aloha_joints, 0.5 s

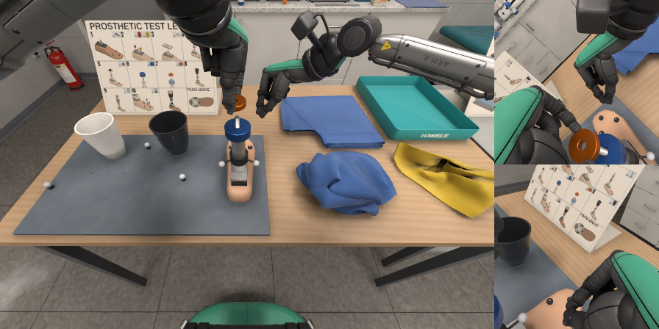R joints 97 47 -85 99 -82 49 -151, 539 -34 990, -23 41 -89, 87 49 0, 0, tips 15 40 125, 17 51 125, 6 44 69, -9 40 62, -21 40 56. L joints 96 32 -63 119 63 -102 67, 453 21 1077, 0 1 -100, -99 17 1, 21, tips 15 -22 124, 15 -70 125, 7 -45 63, -10 -43 56, -22 -42 51. Torso joints 222. Base. Head 0 42. Camera 148 -1 1267, 63 0 -77, 0 -100 0
[1.667, 0.552, -1.102, 2.069, 1.106, -1.785, 1.164, 0.22, 0.015, -0.022, 0.124, 0.015, -0.070, 0.125, 0.007, -0.045, 0.063, -0.010, -0.043, 0.056, -0.022, -0.042, 0.051, 1.693, 0.821, -1.489, 1.731, -1.434, 0.859, -2.633, 0.00, 0.015, 0.040, 0.125, 0.017, 0.051, 0.125, 0.006, 0.044, 0.069, -0.009, 0.040, 0.062, -0.021, 0.040, 0.056, 0.222, 0.000, 0.000, 0.000, 0.000, 0.732]

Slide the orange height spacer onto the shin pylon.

[1.643, 0.560, -1.130, 2.092, 1.079, -1.754, 1.191, 0.06, 0.015, -0.033, 0.122, 0.017, -0.059, 0.123, 0.007, -0.045, 0.062, -0.010, -0.043, 0.056, -0.022, -0.042, 0.051, 1.693, 0.822, -1.489, 1.732, -1.434, 0.858, -2.633, 0.00, 0.015, 0.044, 0.123, 0.018, 0.047, 0.124, 0.006, 0.044, 0.069, -0.010, 0.041, 0.061, -0.021, 0.040, 0.056, 0.223, 0.000, 0.000, 0.000, 0.000, 0.732]
